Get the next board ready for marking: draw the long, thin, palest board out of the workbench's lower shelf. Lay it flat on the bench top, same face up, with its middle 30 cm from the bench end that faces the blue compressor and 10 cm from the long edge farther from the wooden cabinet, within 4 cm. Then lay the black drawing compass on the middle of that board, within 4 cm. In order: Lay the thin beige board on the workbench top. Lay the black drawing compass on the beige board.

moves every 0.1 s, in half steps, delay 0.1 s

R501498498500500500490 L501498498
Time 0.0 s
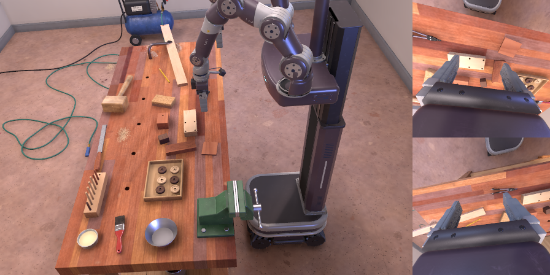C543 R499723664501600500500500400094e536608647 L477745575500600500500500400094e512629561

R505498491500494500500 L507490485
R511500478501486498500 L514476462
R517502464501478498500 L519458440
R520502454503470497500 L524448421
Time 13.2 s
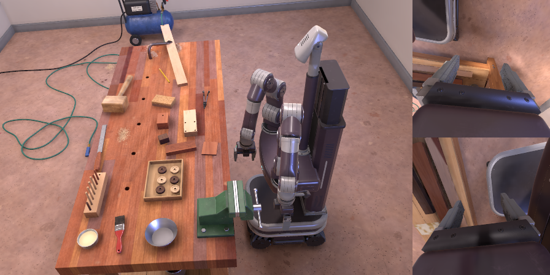C543 R522868601493598517600507502084e545746611 L555838483500600501500501400094e565736535

R500526500e502528501 L502526501e500530503
R499528502e500530500 L500528503e500530500
R500532500e498532499 L499530502e500530500
R500530500e500532500 L500530500e500530500
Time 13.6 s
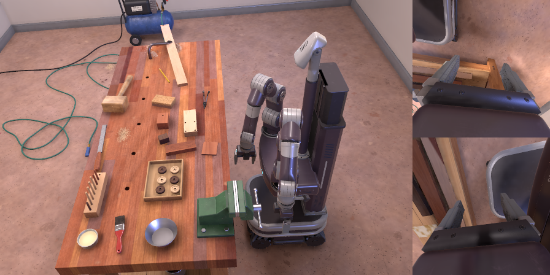C543 R522874601493598517600507502084e545753612 L555844483500600501500501400094e565743535

R500530500e500532500 L500530500e500530500
R499530502e500530500 L500528500e500530500
R500530503e500530500 L500528503e500530500
R502530501e500530500 L500530503e500528500
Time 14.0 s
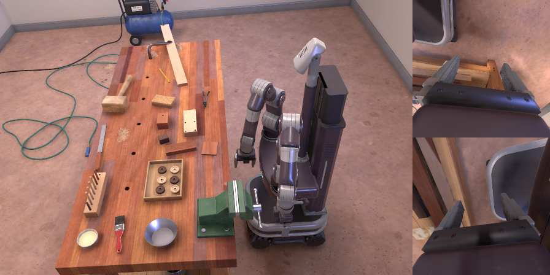C543 R522881601493598517600507502084e545760611 L555851483500600501500501400094e565749535

R500526500e502528501 L500526500e502528501
R500526500e502528501 L500524500e500528503
R502528501e500528500 L502526501e500530503
R500532500e498532499 L500532503e500530500
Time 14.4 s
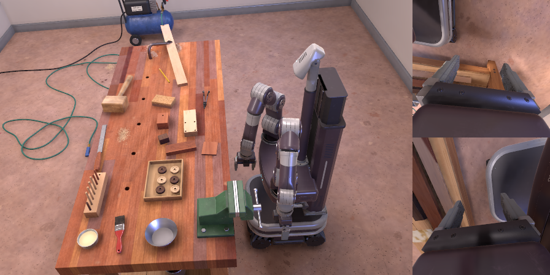C543 R522887601493598517600507502084e545766612 L555857483500600500500500400094e565756535

R499530502e500530500 L499530502e500530500
R499530502e500530500 L500530500e498530499
R500528500e500530500 L500528500e500530500
R500528500e500530500 L500528500e500530500
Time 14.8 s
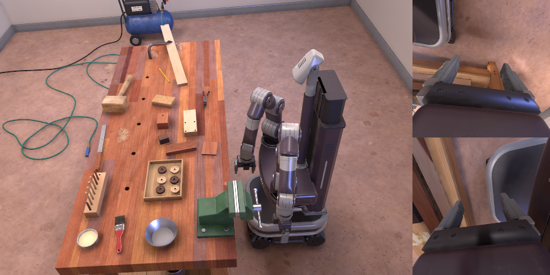C543 R522894601493598517600507502084e545773612 L555864483500600501500501400094e565762535

R502530501e500530500 L500528500e500530500
R502532501e500532500 L499530502e500530500
R500530500e500530500 L499528502e500530500
R499528502e500528500 L502528501e502530501
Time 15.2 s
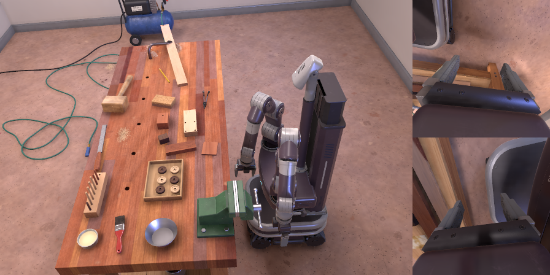C543 R522900601493598517600507502084e545779612 L555871483500600501500501400094e565769535

R499528502e500530500 L502528501e502530501
R500530500e500530500 L500528500e500530500
R500528500e502530501 L500528500e500530500
R502528501e502530501 L499528502e500530500
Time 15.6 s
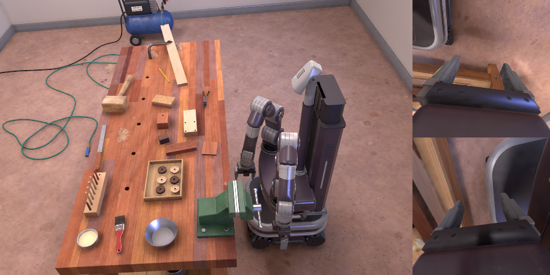C543 R522907601493598517600507502084e545786611 L555877483500600501500501400094e565775535

R500530500e500530500 L499528502e500530500
R500530500e498530499 L502528501e500530500
R499526502e502528501 L502526501e500528503
R499520502e506524505 L500520500e501528506
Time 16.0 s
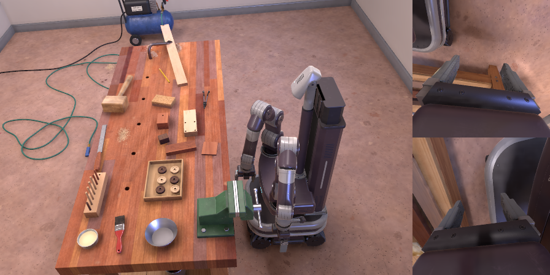C543 R522913601493598517600507502084e545792612 L555883483500600501500501400094e565782535

R500514500e506520508 L499512502e502526510
L500506500
hold
hold
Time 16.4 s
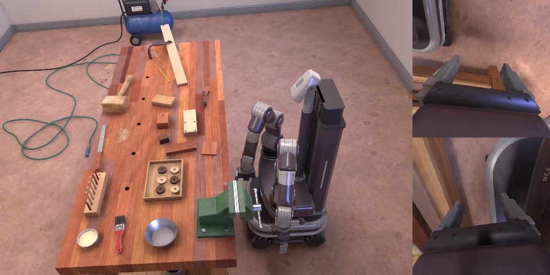C543 R522916601493598517600507502084e546796613 L555886483500600500500500400094e565787537

hold
hold
R479502490
R455504478
R434506466
